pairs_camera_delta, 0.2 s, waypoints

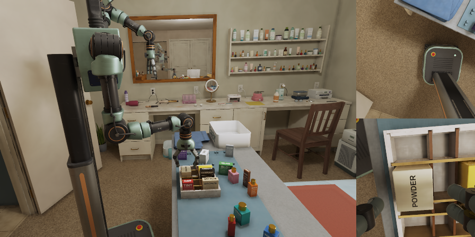R 43 236 988, 4 95 30, 100 -4 0, 68, tips 0 -43 146, 12 42 147, -12 42 147. L -182 -321 1334, 3 95 30, 37 27 -89, 126, tips 0 75 145, 12 -74 147, -12 -74 147. Base. Camera 633, -3 -95 -30

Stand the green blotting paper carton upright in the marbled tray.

R: position x=+14 y=-10 z=-21 rotation rx=+0.0 ry=+3.9 rz=+1.2 grip=+18 thumb thumb_x=+0 thumb_y=-9 thumb_z=+0 index index_x=+0 index_y=+9 index_z=+0 middle middle_x=+0 middle_y=+10 middle_z=+0 | L: position x=+0 y=+0 z=+0 | base forward=+0 left=+0 turn_left=+0.0
